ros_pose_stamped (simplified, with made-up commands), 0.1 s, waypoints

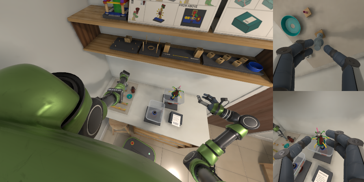R 602 -222 455, 72 61 -34, 61 -79 -12, 32, tips 0 -25 145, 12 24 147, -12 24 147. L 623 482 121, -3 -9 -100, 40 91 -9, 22, tips 0 20 146, 12 -19 146, -12 -20 147. Base. Camera 97 34 1019, 48 26 -83, 48 -88 0
right_pose: {position: {x: 0.6025, y: -0.2219, z: 0.4553}, orientation: {x: -0.785, y: -0.232, z: -0.526, w: 0.230}}
right_gripper: {position: 0.0323}
right_thumb: {thumb_x: 0.0000, thumb_y: -0.0253, thumb_z: 0.1453}
right_index: {index_x: 0.0115, index_y: 0.0241, index_z: 0.1466}
right_middle: {middle_x: -0.0115, middle_y: 0.0241, middle_z: 0.1465}
left_pose: {position: {x: 0.6231, y: 0.4819, z: 0.1211}, orientation: {x: -0.206, y: -0.977, z: 0.045, w: 0.007}}
left_gripper: {position: 0.0225}
left_thumb: {thumb_x: 0.0000, thumb_y: 0.0203, thumb_z: 0.1456}
left_index: {index_x: 0.0115, index_y: -0.0189, index_z: 0.1461}
left_middle: {middle_x: -0.0115, middle_y: -0.0197, middle_z: 0.1467}
base: {forward: 0.0000, left: 0.0000, turn_left: 0.000}

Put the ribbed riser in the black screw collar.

right_pose: {position: {x: 0.6027, y: -0.2219, z: 0.4558}, orientation: {x: -0.787, y: -0.234, z: -0.525, w: 0.226}}
right_gripper: {position: 0.0327}
right_thumb: {thumb_x: 0.0000, thumb_y: -0.0242, thumb_z: 0.1451}
right_index: {index_x: 0.0115, index_y: 0.0244, index_z: 0.1466}
right_middle: {middle_x: -0.0115, middle_y: 0.0244, middle_z: 0.1466}
left_pose: {position: {x: 0.6239, y: 0.4821, z: 0.1010}, orientation: {x: -0.206, y: -0.977, z: 0.043, w: 0.007}}
left_gripper: {position: 0.0226}
left_thumb: {thumb_x: 0.0000, thumb_y: 0.0210, thumb_z: 0.1455}
left_index: {index_x: 0.0115, index_y: -0.0192, index_z: 0.1462}
left_middle: {middle_x: -0.0115, middle_y: -0.0198, middle_z: 0.1467}
base: {forward: -0.0007, left: -0.0001, turn_left: 0.000}
